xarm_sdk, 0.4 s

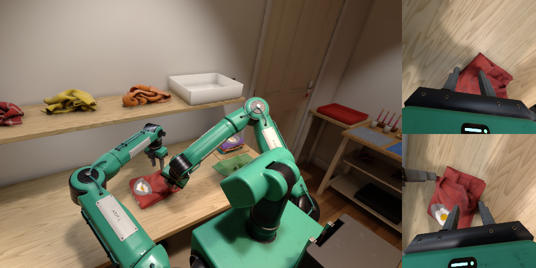R 504 44 80, 48 -3 -87, -74 -55 -39, 43. L 663 41 71, -1 -7 -100, -88 -48 4, 43. Base. Camera -118 346 757, 70 -51 -51, -55 -83 7
right.set_servo_cartesian([503.7, 44.5, 79.6, -156.0, -16.7, -60.5])
right.set_gripper_position(333)
left.set_servo_cartesian([662.6, 40.5, 71.4, 177.7, -3.6, -61.3])
left.set_gripper_position(332)
base.move(0.0, 0.0, 0.0)

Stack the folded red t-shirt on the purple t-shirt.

right.set_servo_cartesian([506.8, 55.1, 74.8, -159.8, -12.9, -74.4])
right.set_gripper_position(356)
left.set_servo_cartesian([661.8, 52.8, 69.0, 169.5, -6.4, -74.9])
left.set_gripper_position(356)
base.move(0.1, -0.1, 0.0)
